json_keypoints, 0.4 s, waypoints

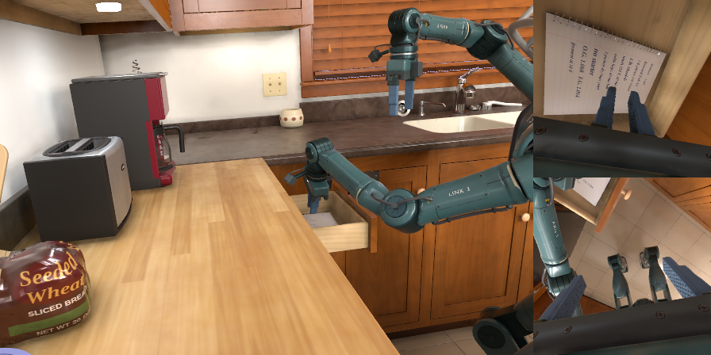R 416 29 1095, 0 0 -100, 0 -100 0, 110. L 654 89 801, 28 -27 -92, 65 -65 39, 19. Camera 73 1100 1243, 57 -77 -28, -81 -58 -6
{"right": {"points": [415.7, 28.8, 1215.1, 415.8, 93.9, 1095.1, 415.7, -36.1, 1095.1]}, "left": {"points": [619.9, 121.1, 911.0, 666.7, 76.0, 808.3, 641.2, 101.4, 792.9]}}

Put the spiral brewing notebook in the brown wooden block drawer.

{"right": {"points": [415.7, 29.0, 1215.0, 415.8, 93.9, 1095.0, 415.7, -36.1, 1095.0]}, "left": {"points": [597.9, 148.8, 993.0, 671.9, 75.8, 915.9, 612.9, 134.1, 865.3]}}
